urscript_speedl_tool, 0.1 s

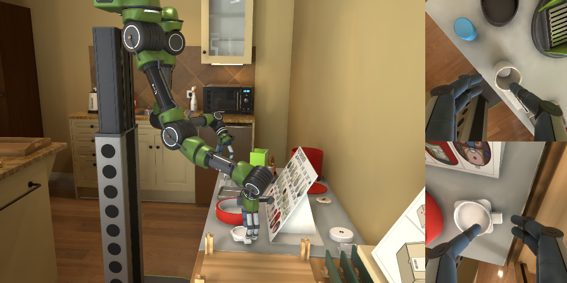R 131 595 1166, -2 99 10, 19 10 -98, 51, tips 0 -35 145, 12 33 146, -12 34 147. L 74 556 1915, 5 100 -6, 69 -8 -72, 46, tips 0 32 146, 12 -32 147, -12 -32 147. Base. Camera 656, 0 23 97, 100 -1 0

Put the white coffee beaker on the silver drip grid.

speedl(in_tool([0.000, 0.000, 0.000, 0.00, 0.00, 0.00]), a=5) # right
rq_move(152) # right
set_thumb([0.000, 0.000, 0.000]) # right
set_index([0.000, 0.000, 0.000]) # right
set_middle([0.000, 0.000, 0.000]) # right
speedl(in_tool([0.001, -0.002, 0.015, 0.00, 0.00, 0.00]), a=5) # left
rq_move(204) # left
set_thumb([0.000, -0.037, 0.000]) # left
set_index([0.000, 0.046, 0.000]) # left
set_middle([0.000, 0.036, 0.000]) # left
set_base([0.000, 0.000, 0.00])
